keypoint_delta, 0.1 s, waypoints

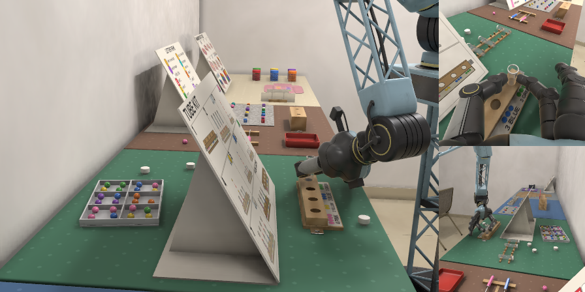R 213 352 1065, -36 49 79, 91 0 42, 14, tips 0 -19 176, 30 94 176, 0 18 178, -30 94 176. Base. Camera 402, 0 27 96, 100 -1 0

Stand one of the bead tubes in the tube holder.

R500499501496501497504501501t500499500i500501500m500501500r500501500 B500500500
